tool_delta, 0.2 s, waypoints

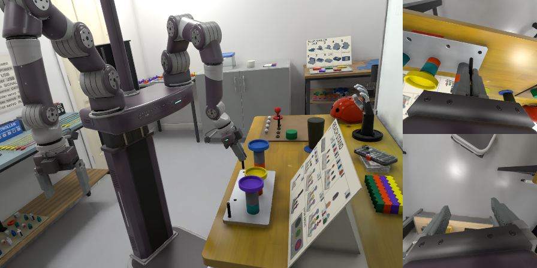R -430 383 659, 0 100 -1, 100 0 1, 94. L 98 521 1002, 39 92 -11, 30 -1 95, 9. Base. Camera 1364, -5 37 93, 99 13 0

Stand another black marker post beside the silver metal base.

R500500500 L503445496502501500491 B500500500
